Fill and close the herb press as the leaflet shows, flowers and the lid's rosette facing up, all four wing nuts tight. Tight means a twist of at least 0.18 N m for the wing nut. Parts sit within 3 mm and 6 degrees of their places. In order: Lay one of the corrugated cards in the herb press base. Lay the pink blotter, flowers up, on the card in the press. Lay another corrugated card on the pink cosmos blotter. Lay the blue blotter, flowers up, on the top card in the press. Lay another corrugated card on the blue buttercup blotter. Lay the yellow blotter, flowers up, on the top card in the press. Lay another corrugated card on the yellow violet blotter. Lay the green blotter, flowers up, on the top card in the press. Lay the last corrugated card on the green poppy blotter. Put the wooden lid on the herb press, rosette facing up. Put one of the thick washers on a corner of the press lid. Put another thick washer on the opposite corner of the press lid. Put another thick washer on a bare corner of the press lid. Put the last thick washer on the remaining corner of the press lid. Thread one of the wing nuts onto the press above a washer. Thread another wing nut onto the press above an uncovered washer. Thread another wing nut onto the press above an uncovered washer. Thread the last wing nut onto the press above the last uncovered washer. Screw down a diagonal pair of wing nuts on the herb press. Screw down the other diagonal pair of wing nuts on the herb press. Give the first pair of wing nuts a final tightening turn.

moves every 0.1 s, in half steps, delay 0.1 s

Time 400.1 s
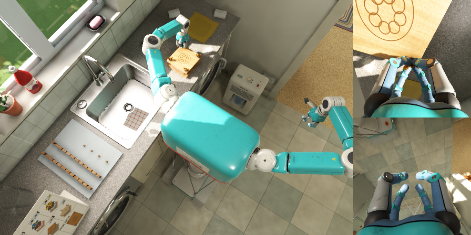C569 R668801364500600500600500492026t500480623i520500623m500520623r480500623e663728294 L499836514499600500411500454009t500511622i511500622m500489623r489500623e457764457

hold
L498498498500514500500i480499487m499522485r521499486
L498498498500550500500
L498500498500582500500
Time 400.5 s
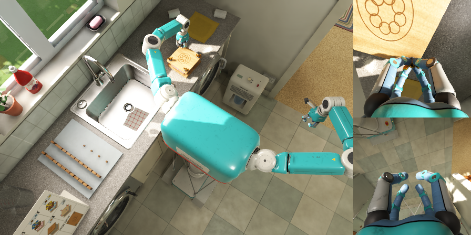C569 R668801364500600500600500492026t500480623i520500623m500520623r480500623e663728294 L499836514500600500410500457009t500511622i511500622m500489622r489500623e457763457

L500500498500592500500
L500500498500594500500
L500500498500594500500
L500500498500596502500
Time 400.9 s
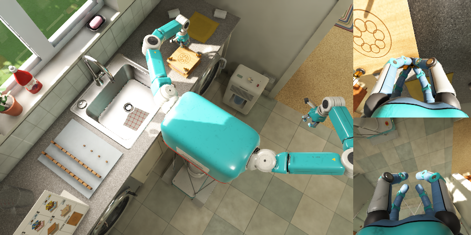C569 R668801364500600500600500492026t500480623i520500623m500520623r480500623e663728294 L499836514500600500401500512008t500511622i511500622m500489622r489500623e457764457

L500500498500596502500
L499500496500594500500
L499500496500594500500
L500500498500596500500i480499488m499522486r521499487
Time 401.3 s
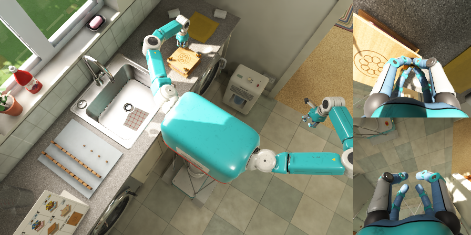C569 R668801364500600500600500492026t500480623i520500623m500520623r480500623e663728294 L499837514500600500439500580008t500511623i511500622m500489622r489500622e457765457

L499500496500596500500
L499500496500596500500
L500500498500594500500i480499488m499522486r521499487
L500500498500596502500i480499488m499522486r521499487
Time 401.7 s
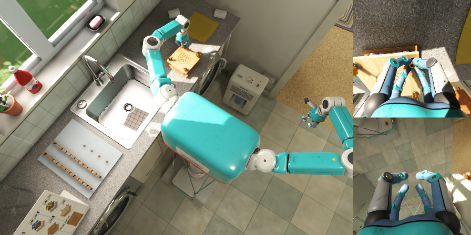C569 R668801364500600500600500492026t500480623i520500623m500520623r480500623e663728294 L499837514500600500506500600008t500511623i511500622m500489622r489500623e457766457

L499500496502594502500i480499488m499522486r521499487
L499498496500596500500i480499488m499522486r521499487
L498498498500596500500i480499487m499522486r521499487
L500500498500594500500i480499487m499522486r521499487
